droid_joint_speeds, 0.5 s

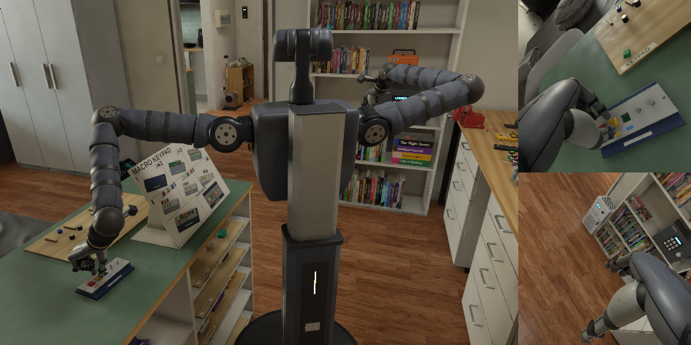R joints 10 107 1 118 92 -59 32, 460 -401 290, 0 0 -100, 100 0 0, 96, tips 15 -12 123, 21 106 124, 4 106 125, -13 107 122, -28 104 102. L joints -21 103 -125 108 116 81 40, -110 612 50, 0 0 -100, -49 -87 0, 3, tips 15 -33 124, 16 -58 125, 6 -43 73, -10 -40 65, -21 -39 59. Torso joints 667. Base. Camera -983 264 714, 90 -12 -41, -14 -99 -2

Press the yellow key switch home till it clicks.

[0.00, 0.00, 0.00, 0.00, 0.00, 0.00, 0.00, 0.00, 0.000, 0.000, 0.000, 0.000, 0.000, 0.000, 0.000, 0.000, 0.000, 0.000, 0.000, 0.000, 0.000, 0.000, 0.000, 0.01, -0.04, 0.02, -0.03, 0.03, -0.02, -0.02, 1.00, 0.000, -0.008, -0.001, 0.000, 0.003, -0.001, 0.000, 0.000, 0.000, 0.000, 0.000, 0.000, 0.000, 0.000, 0.000, 0.000, 0.000, 0.000, 0.000]
